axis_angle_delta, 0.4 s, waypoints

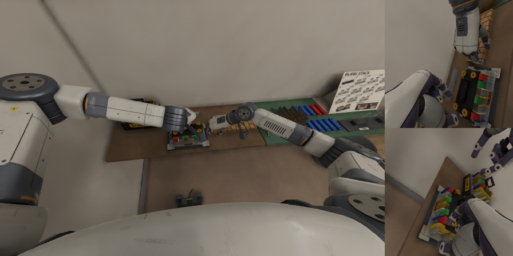R 502 -173 166, 16 0 -99, 15 99 2, 20, tips 15 23 124, 16 71 125, 6 43 74, -10 40 66, -21 39 59. L 488 -17 267, 20 23 -95, -78 63 -1, 20, tips 15 -22 124, 15 -71 126, 7 -44 74, -10 -40 66, -22 -39 59. Base. Head -7 53. Camera 123 -9 744, 59 -7 -80, -12 -99 0

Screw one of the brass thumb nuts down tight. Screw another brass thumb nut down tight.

right position: 12.3 6.2 -1.5; rotation: 0.16 0.92 -0.35 9.3; gripper: 1.9; thumb: 0.0 0.1 0.0; index: 0.0 0.0 0.0; middle: 0.0 0.0 0.0; ring: 0.0 0.0 0.0; little: 0.0 0.0 0.0
left position: 7.2 5.0 -11.7; rotation: 0.36 -0.45 -0.82 23.7; gripper: 2.1; thumb: 0.1 0.0 0.0; index: 0.0 0.0 0.0; middle: 0.0 0.0 -0.1; ring: 0.0 0.0 0.0; little: 0.0 0.0 0.0
base: 0.0 0.0 0.0
